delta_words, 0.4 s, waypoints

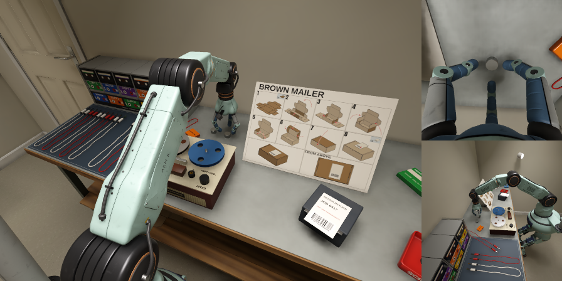R 23 586 758, 0 100 -1, -64 1 77, 49, tips 0 -36 147, 27 16 147, -26 15 147. Base. Camera 1454, -6 65 76, 100 8 0

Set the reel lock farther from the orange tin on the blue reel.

R down 1 tipaway 0 close 10t500505498i494496498m505498498 B500500500
